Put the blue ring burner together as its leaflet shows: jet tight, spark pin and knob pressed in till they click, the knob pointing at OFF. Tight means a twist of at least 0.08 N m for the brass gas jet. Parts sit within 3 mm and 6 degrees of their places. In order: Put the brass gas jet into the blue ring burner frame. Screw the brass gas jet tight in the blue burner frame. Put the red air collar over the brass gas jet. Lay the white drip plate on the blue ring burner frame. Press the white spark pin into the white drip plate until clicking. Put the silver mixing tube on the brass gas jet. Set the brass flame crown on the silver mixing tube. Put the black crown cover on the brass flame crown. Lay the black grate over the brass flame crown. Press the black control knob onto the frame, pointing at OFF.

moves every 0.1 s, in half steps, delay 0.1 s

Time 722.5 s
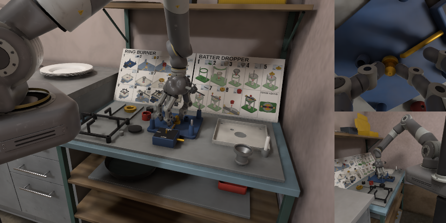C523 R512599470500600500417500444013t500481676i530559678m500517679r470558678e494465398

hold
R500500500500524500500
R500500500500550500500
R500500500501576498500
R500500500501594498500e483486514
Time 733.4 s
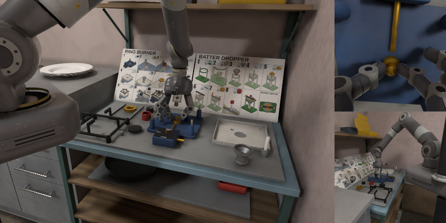C523 R512600469499600500411499546014t500481674i530559678m500518679r470558678e488461404

R502500501501610498500t500505497
R504500501498610499500t500506500
R504500501498610499500t500510501
R502500499500610500500t500511501
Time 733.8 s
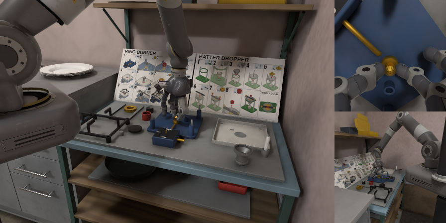C523 R512600470500600500476500597014t500480675i530559678m500518679r470558678e482458410

R502500499500610500500t500511501
R502502501498610499500t500511501
R502504501498610499500t500509500
R502504501501610498500t500509497
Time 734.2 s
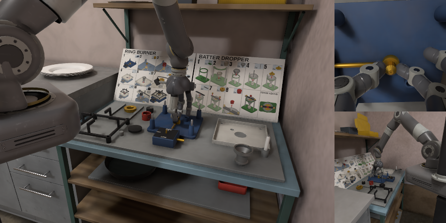C523 R511599470499600500557500582013t500482679i530559678m500518679r470560678e475456416

R502502501501610498500t500508493e474498524
R502502501500610500500t500501495
R504502499500610500500t500498495
R501500498500610500500t500500494
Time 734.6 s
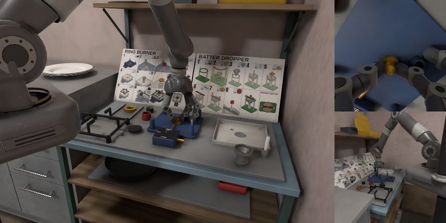C523 R512600470500600500600500501015t500477676i530559678m500515678r470559678e469456421

R498500499500610500500t500504494
R498500499499608502500t500509496
R496500499499610502500t500512499
R498500499500610500500t500510502
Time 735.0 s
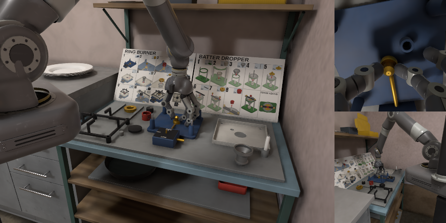C523 R512600470500600500574500433014t500479673i530559678m500516679r470559678e461457428

R498502499500608500500t500510502
R501502498500610500500t500511501
R501504498500610500500t500511501
R499504498498608499500t500511499
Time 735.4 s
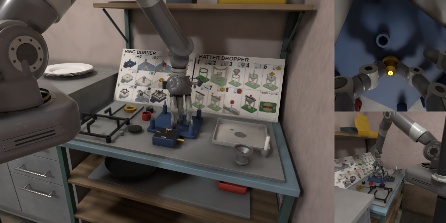C523 R512599470500600501499501400014t500482678i530559678m500519679r470559678e453459434

R499506498498610501500t500510496
R499506498499610502500t500508493
R499506498500598500500t500502494
R499504498500576500500t500499495e475516520
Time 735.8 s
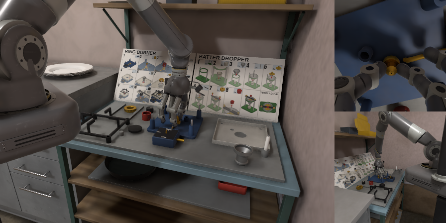C523 R512600470500600500427500432014t500481676i530559678m500519679r470559678e445464442

R498502499500550500500t500500494
R499502502500522500500t500502495
Rt500504498
Rt500507503
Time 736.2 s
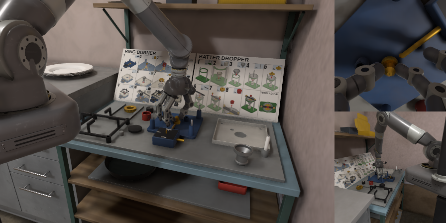C523 R512600469500600500413500451015t500479672i530559678m500517679r470559678e442465443

Rt500510502
Rt500502504m500502499
Rt500493504m500506499
Rt500485503m500506499
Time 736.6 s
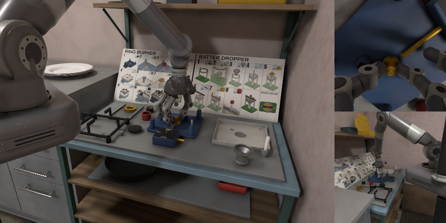C523 R512600470500600500413500451018t500479677i530559678m500521678r470559678e442465443

Rt500486500m500507499
Rt500493498m500503500
Rt500494496m500500501
Rt500495496m500498501
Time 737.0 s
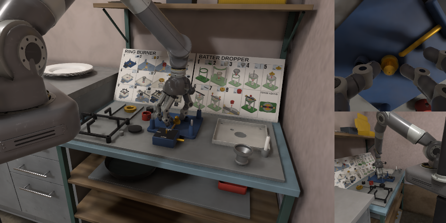C523 R511600470500600500413500451030t500472675i530559678m500526678r470559678e442465443

Rt500496497
Rt500498500
Rt500501503
Rt500507504
Rt500507504
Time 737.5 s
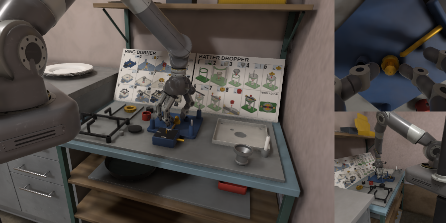C523 R512600470500600500413500451028t500472674i530559678m500524679r470559678e442465443

Rt500508504
Rt500500501
R500498500500498500500t500496499
R500496500500482500500t500492497
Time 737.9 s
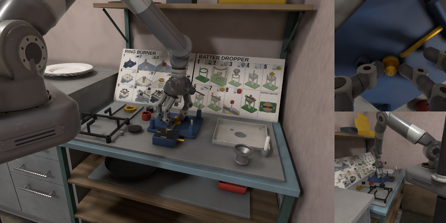C523 R512600470500600500413500450024t500477677i530559678m500524679r470559678e443465443

R500492500500460500500t500495498
R501492498500434500500t500498499
R501496498500412500500
R501500498500404500500t500501500
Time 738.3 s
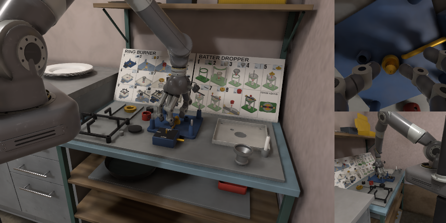C523 R512599469500600500446500416028t500472675i530559678m500524679r470559678e447461439

R500500500500402500500
R500498500500402500500m500501499
R500498500500404500500e537484467
R500500500500404500500
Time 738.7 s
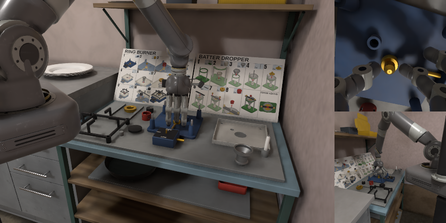C523 R512599470500600500510500400028t500473675i530559678m500524678r470559678e454458433

R502500501500404500500
R500498500500404500500
R500500500499402502500
R501500498499402502500
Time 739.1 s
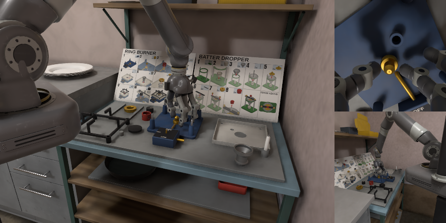C523 R512599470500600500581499442028t500473675i530559678m500525678r470558678e461456427

R502502501502406501500
R500504500502422501500
R500506500500444500500
R500506500500470500500
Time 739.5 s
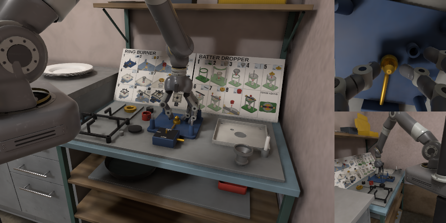C523 R512599470500600500600500498028t500473675i530559678m500525678r470558678e467456422

R500502500
hold
hold
Rt500502500i500523499m500497500r500524499
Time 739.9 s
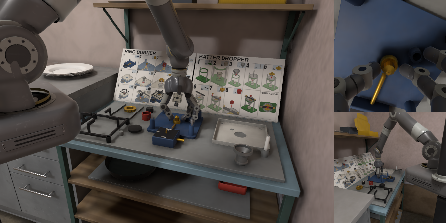C523 R512600470500600500600500502028t500473675i530559678m500525678r470558678e467456422

Rt500504500i500566479m500496500r500566479
Rm500496500
Rt500504500m500496500
Rt500504500m500496500
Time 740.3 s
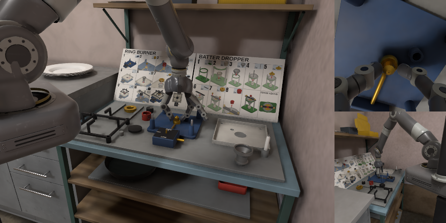C523 R512600470500600500600500501020t500477675i530624658m500520678r470623658e467456422

Rt500499500m500496500
R500500500500508500500m500496500
R500500500500518500500m500496500
R500500500500528500500m500496500
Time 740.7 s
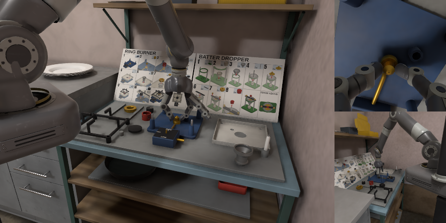C523 R512600470500600500600500495017t500476676i530625657m500517678r470624657e467456423

R500500500500538500500t500504499m500494498
R498500499500540500500t500513495i500497503m500481491r500495505
R498500499500538500500t500522491i500493506m500469483r500493506
R498500499499532502500t500523490i500491507m500465480r500493506
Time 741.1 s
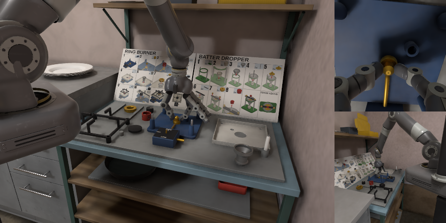C523 R512600470501600500593500463013t500478675i530620661m500515677r470619662e464456425

R498500499499524502500i500492506r500492506
Ri500492506r500492506
Ri500492505m500466481r500492506
Ri500492505r500492505
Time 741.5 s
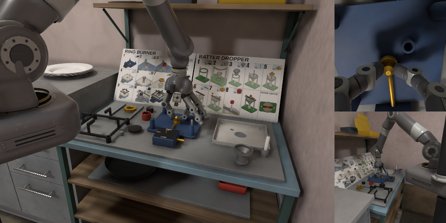C523 R512600470501600500590499457013t500478675i530609669m500514677r470610669e463456426

Ri500492505r500493504
R498500499499502502500i500492505r500495503
R498500499499510502500i500492504r500494503
R498500499501516502500
